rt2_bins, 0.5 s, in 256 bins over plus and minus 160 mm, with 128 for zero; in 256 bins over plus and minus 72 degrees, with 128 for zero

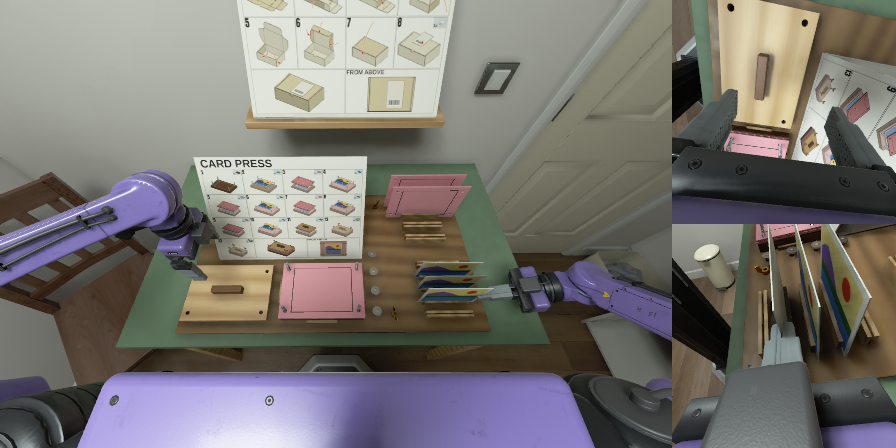R 315 -364 74, 0 91 -42, 100 0 0, 0. L 375 299 176, 0 0 -100, 100 0 0, 94. Base. Head 0 57. Camera 121 -1 705, 54 0 -84, 0 -100 0

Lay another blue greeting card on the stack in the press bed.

0 124 165 168 127 152 128 255 128 128 128 128 128 128 0 128 128 128 128 128
